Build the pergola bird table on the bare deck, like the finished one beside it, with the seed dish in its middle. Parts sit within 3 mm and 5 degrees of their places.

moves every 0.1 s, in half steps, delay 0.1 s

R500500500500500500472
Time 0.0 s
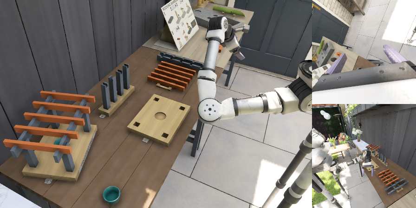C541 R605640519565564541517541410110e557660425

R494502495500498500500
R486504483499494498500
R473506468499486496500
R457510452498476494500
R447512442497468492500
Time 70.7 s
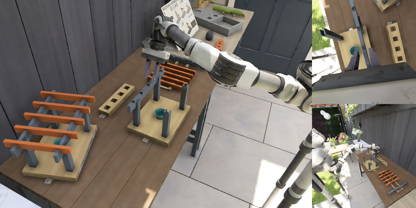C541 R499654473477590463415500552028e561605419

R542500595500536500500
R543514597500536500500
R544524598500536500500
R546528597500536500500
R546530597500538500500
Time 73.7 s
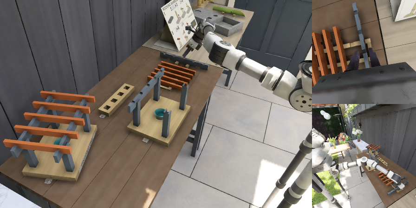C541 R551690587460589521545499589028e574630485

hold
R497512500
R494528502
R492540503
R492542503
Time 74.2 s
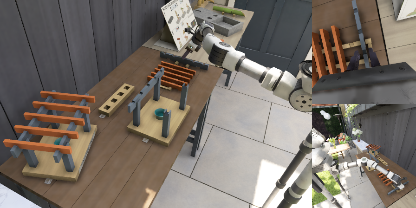C541 R550695587461590521545499589028e574632485

R494536502
R494526502
R498516501
hold
hold
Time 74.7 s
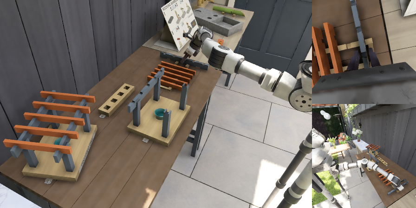C541 R549701587460589521545499589028e575635486

R500498500500500500478
hold
hold
hold
hold
hold
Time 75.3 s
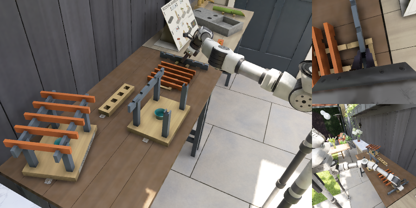C541 R549701587460590521545499589011e575635486

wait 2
R500482500
R499462496500498500500
R503448476500492500500
R507448454500486500500
R510448427500480500500
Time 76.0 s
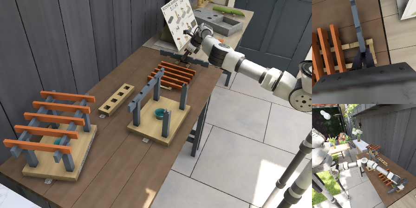C541 R549693584460589519541499591011e572629482

R515452406500476500500
R517456395500472500500
R518462393499470498500
R518466393497470500500
R517466391497468500500
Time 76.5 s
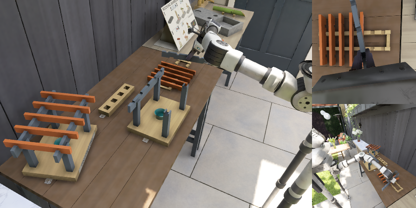C541 R554682559456589510520499598011e563618463

R515464389499468498500
R513464389499466498500
R505464389499464498500e488474430
R501464390499462498500
R494464390499462498500
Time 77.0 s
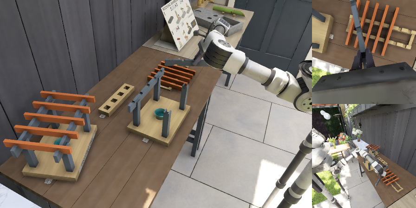C541 R556672531455589496490499599011e560610444

R489464390499462498500
R482462391499462498500
R478462391499460498500
R470462394498460501500
R464464396498462501500
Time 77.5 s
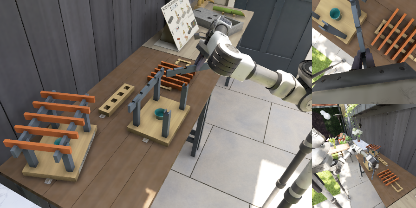C541 R553663502460590482457499590011e561603422

R458464398499464498500
R456464402499466498500e520490423
R453466404500466500500e521492429
R451466405500468500500e525490431
R448468405498468501500e527490437
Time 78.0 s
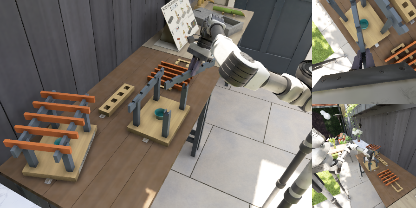C541 R541654476468590470431500572011e567599402

R449472406498468501500e524494444
R453484416497470500500
R461498427499474498500
R471518445500480500500
R479532459500482500500
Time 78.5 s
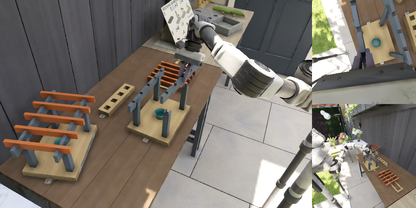C541 R529650454478590462414501552011e571600390

R488540476498486501500
R496540491
R499530498500498500500
R500518500
R500508500
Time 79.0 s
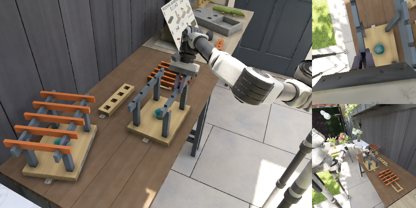C541 R527658450481590460410501544011e570603389

hold
hold
R500500500
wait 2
R501502502
R501506502
R501508502
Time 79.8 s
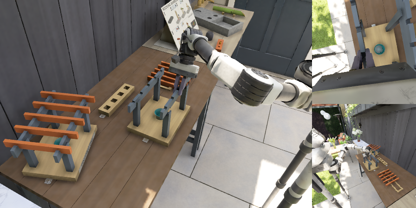C541 R527660450481590460410501545011e570604389

R500510500
R500510500
R500510500
R500510500
R500510500
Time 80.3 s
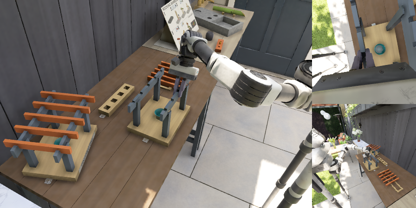C541 R527663450481590460410501544011e570605389

R500510500
R500510500
R500510500
R500510500
R500510500
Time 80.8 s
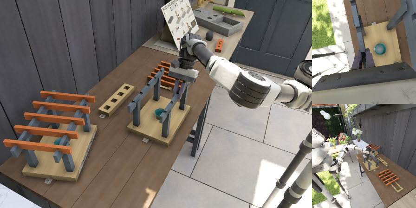C541 R527665450481590460410501544011e569606389

R500510500
R500508500
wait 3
R500500500500500500517
hold
hold
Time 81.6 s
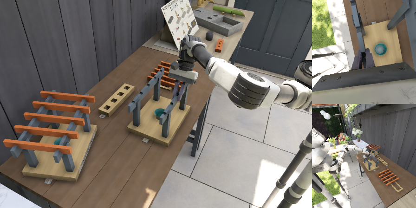C541 R527667450481590460410501545011e569607389

hold
hold
hold
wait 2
R503482505
R505466511
